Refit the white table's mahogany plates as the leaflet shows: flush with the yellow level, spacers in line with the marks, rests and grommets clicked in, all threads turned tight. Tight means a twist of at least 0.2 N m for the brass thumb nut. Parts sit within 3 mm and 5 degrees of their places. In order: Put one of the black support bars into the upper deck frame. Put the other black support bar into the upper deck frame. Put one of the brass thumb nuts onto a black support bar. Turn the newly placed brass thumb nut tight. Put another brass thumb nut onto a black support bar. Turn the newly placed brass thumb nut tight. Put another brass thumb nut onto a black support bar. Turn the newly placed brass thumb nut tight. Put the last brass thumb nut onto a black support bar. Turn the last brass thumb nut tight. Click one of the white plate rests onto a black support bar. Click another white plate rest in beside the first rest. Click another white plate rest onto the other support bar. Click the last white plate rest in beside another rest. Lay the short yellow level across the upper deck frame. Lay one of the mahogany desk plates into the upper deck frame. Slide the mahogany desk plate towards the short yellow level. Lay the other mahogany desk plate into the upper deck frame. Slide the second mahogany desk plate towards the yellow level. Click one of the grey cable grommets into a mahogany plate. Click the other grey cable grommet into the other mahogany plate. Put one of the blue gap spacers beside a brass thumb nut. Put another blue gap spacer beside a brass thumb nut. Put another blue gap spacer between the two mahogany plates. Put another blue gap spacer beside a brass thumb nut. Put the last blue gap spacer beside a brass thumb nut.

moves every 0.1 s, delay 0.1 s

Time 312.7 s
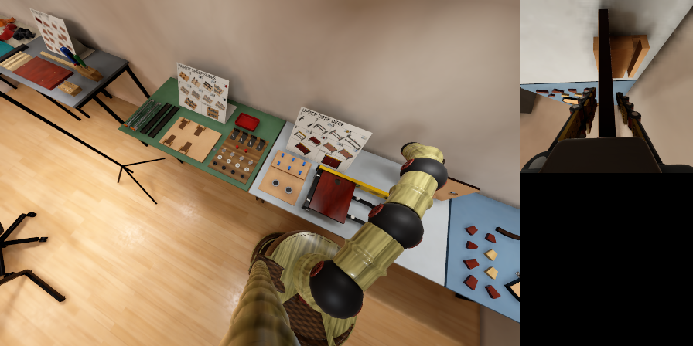C566 R743726337572559465543501590039e631622301

hold
hold
hold
hold
hold
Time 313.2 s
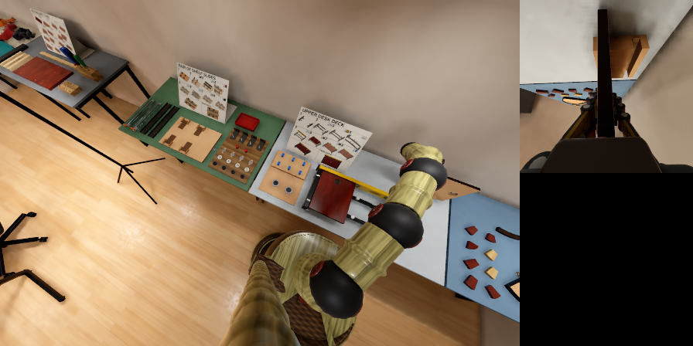C566 R743726337573559465543500590016e631623301

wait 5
R498497499
hold
hold
R498487499
R498476499
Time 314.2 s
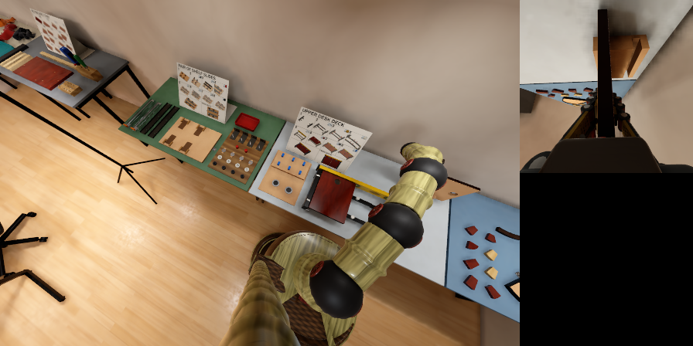C566 R743726337573559465543500590016e631623301

R499464500
R497459499500501499500
R492458493502508500500
R488458486505516500500
R483461478508523501500
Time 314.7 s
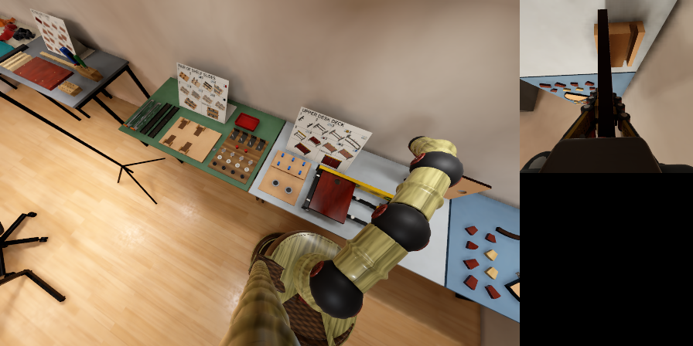C566 R741712336570561463547500588016e629610300

R479465471509528501500
R476468467510531501500
R475470467510533500500
R473474468509534501500
R472478469508534501500
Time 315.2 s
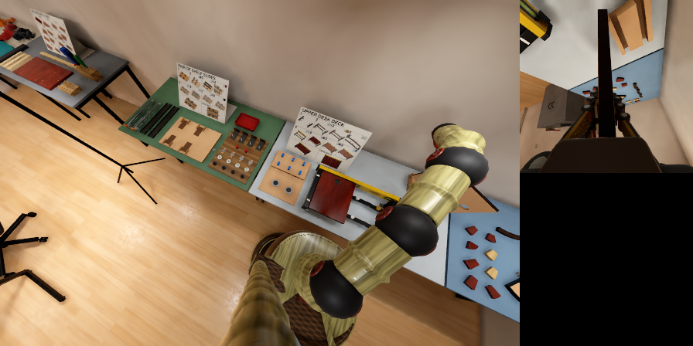C566 R732696322545570445583489555016e630598296

R472482471506534500500
R471486471505535500500
R470490473503535500500
R470493474502535500500
R469495476501535500500
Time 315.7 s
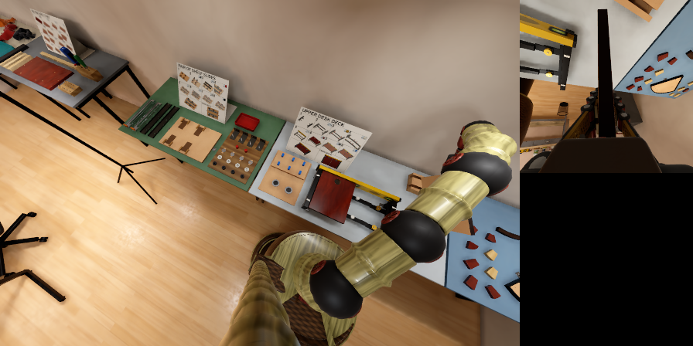C566 R718688308507578438599488495016e635595289

R468497476500536501500
R468498477498535502500
R468499478497535502500
R468500480496535503500
R468500482495535503500
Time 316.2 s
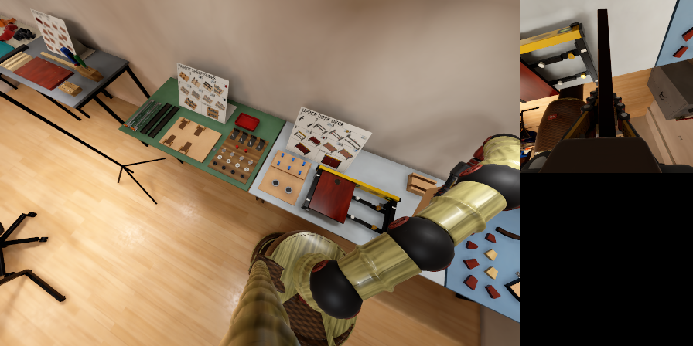C566 R703688297469579447578489438016e641595281

R469501483493535504500
R469501485493535505500
R470502486492534507500
R471501486491534508500
R472499487490533509500
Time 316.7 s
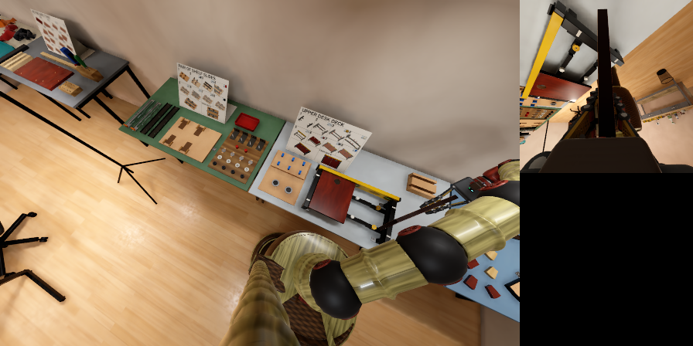C566 R688690290437571470528485405016e646593269

R472499488490533509500
R473499489490532510500
R474498489490532512500
R475498490489532513500
R476500491489531515500
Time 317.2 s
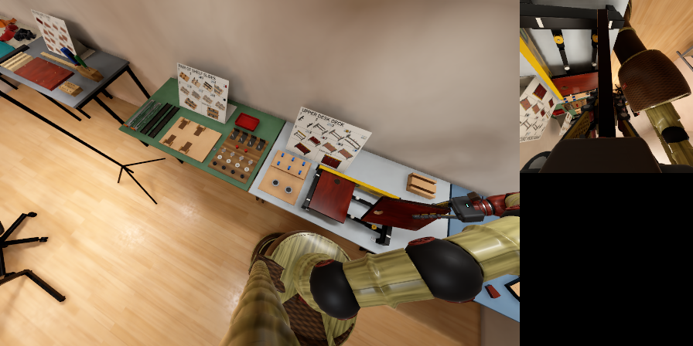C566 R675690285418557502476469408016e649590256

R478501491490530516500
R479502491490530517500
R480503491490529518500
R480505491491528519500
R482508491491528520500
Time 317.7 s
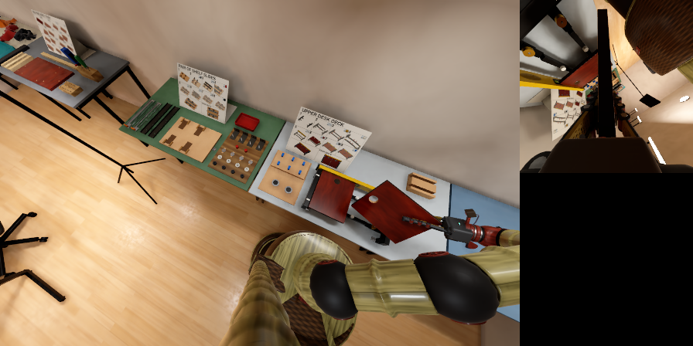C566 R665692281417539540444443439016e650588241

R483511491492528522500
R484515491493527523500
R485519490494526523500
R486525489495526524500
R487530489496525524500
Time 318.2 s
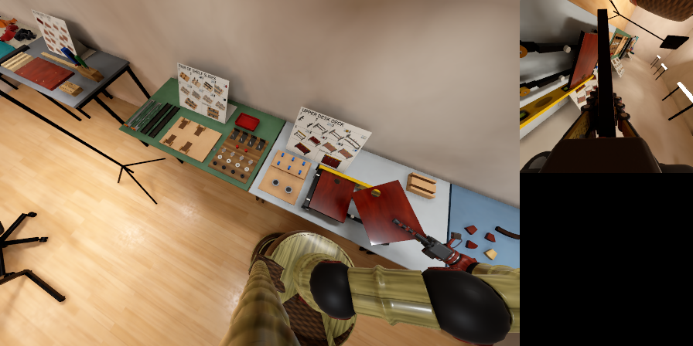C566 R657699277435520573449417477016e652593226

R488535488498524525500
R489536488498523524500
R489535489499522523500
R491531490499519520500
R492524492500515515500
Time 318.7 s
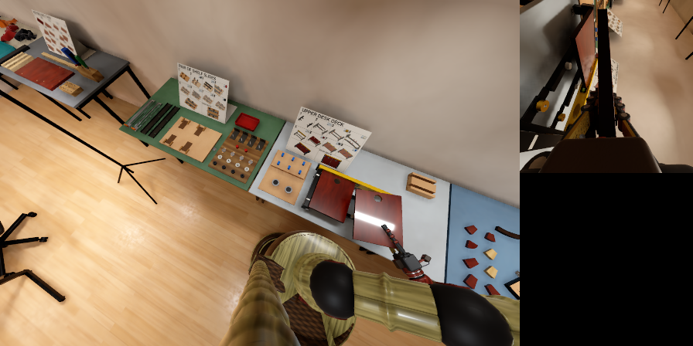C566 R653717272468504595483401498016e654611210

R495516495500510511500
R496507498501505506500
hold
hold
hold
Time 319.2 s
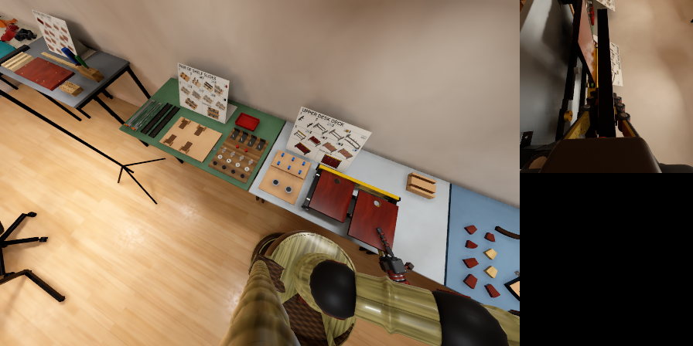C566 R651725270483501599500400501016e654621204

hold
R499497499502500500500
hold
hold
hold
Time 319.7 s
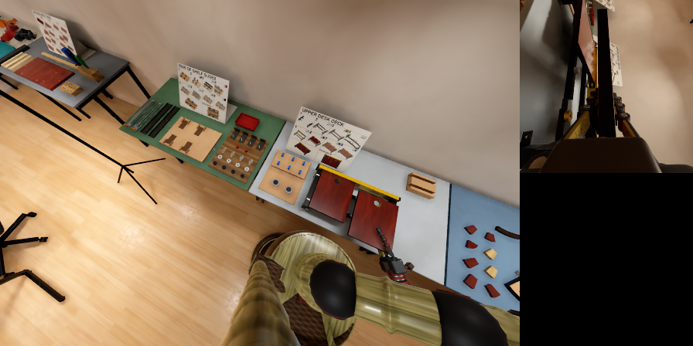C566 R651725270483500599500400500016e654621203

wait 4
R499498500
hold
hold
hold
R498506500
R497515501502501500500
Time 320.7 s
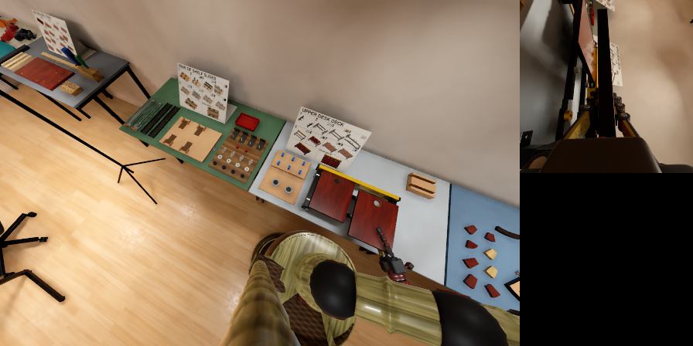C566 R651725270483500599500400500016e654621204

R497523502
R497525502501502500500
R498523502
R498518501
R499515500
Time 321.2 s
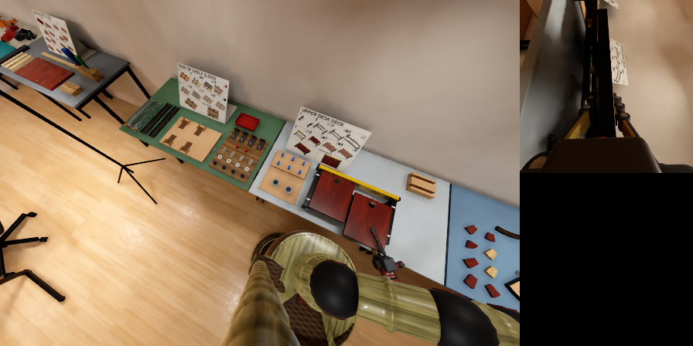C566 R651738271485500599500400500016e654633204

R498512499
R498507499
hold
hold
R499498500
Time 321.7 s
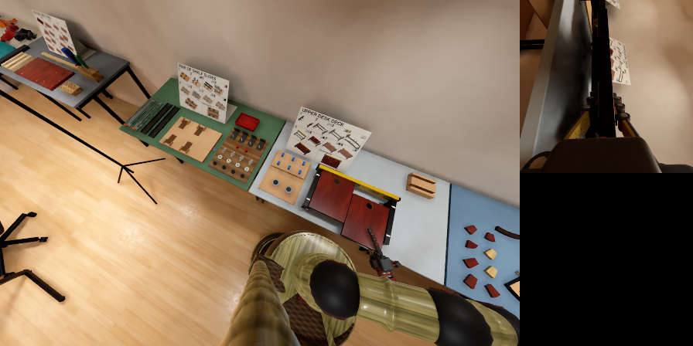C566 R651743271485499599500400499016e655639204

R499499500499500500512
hold
hold
hold
hold
hold
